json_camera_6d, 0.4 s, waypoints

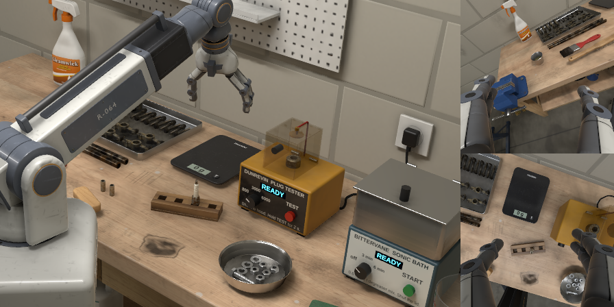R -22 -121 1721, 6 71 70, 96 16 -24, 110, tips 0 -64 145, 12 63 147, -12 63 147. L -858 -179 1798, 48 18 86, 52 73 -45, 126, tips 0 75 145, 12 -74 147, -12 -74 147. Camera 969, 6 -88 -47
{"right": {"position": [-0.022, -0.121, 1.721], "rotation": [0.281, -0.683, 0.674, 0.958, 0.158, -0.240], "gripper": 0.110, "thumb": [0.000, -0.064, 0.145], "index": [0.012, 0.063, 0.147], "middle": [-0.012, 0.063, 0.147]}, "left": {"position": [-0.858, -0.179, 1.798], "rotation": [0.705, -0.663, -0.253, 0.521, 0.726, -0.449], "gripper": 0.126, "thumb": [0.000, 0.075, 0.145], "index": [0.012, -0.074, 0.147], "middle": [-0.012, -0.074, 0.147]}}

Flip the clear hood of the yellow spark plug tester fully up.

{"right": {"position": [0.105, -0.079, 1.653], "rotation": [0.590, -0.615, 0.524, 0.795, 0.330, -0.508], "gripper": 0.110, "thumb": [0.000, -0.064, 0.146], "index": [0.012, 0.063, 0.147], "middle": [-0.012, 0.063, 0.147]}, "left": {"position": [-0.858, -0.179, 1.798], "rotation": [0.705, -0.663, -0.253, 0.522, 0.726, -0.449], "gripper": 0.126, "thumb": [0.000, 0.075, 0.145], "index": [0.012, -0.074, 0.147], "middle": [-0.012, -0.074, 0.147]}}
